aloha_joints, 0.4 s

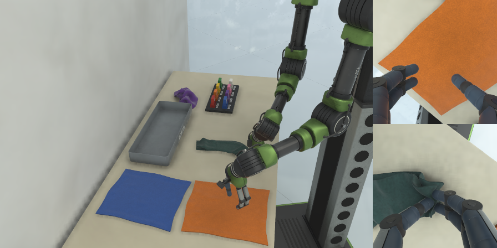R joints -54 1 71 -30 -98 -49, 309 7 30, -1 1 -100, -28 96 1, 0, tips 0 -10 145, 12 5 146, -12 4 147. L joints 22 2 85 -140 86 -90, 474 303 117, 0 0 -100, 41 -91 0, 52, tips 0 35 145, 12 -34 147, -12 -34 147. Torso joints 828. Base. Camera 718 1218 1080, -7 -83 -55, -99 11 -4
[0.382, 0.037, 1.482, -2.442, 1.503, -1.573, 0.41, 0.000, 0.035, 0.145, 0.012, -0.034, 0.147, -0.012, -0.034, 0.147, -0.947, 0.018, 1.241, -0.524, -1.705, -0.862, 0.00, 0.000, -0.010, 0.145, 0.012, 0.005, 0.146, -0.012, 0.004, 0.147, 0.828, 0.000, 0.000, 0.000]

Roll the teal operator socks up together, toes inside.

[0.382, 0.037, 1.481, -2.442, 1.503, -1.574, 0.41, 0.000, 0.036, 0.145, 0.012, -0.034, 0.147, -0.012, -0.033, 0.147, -0.819, -0.094, 1.457, -0.423, -1.631, -1.008, 0.00, 0.000, 0.002, 0.139, 0.012, -0.005, 0.142, -0.012, -0.005, 0.142, 0.828, 0.000, 0.000, 0.000]
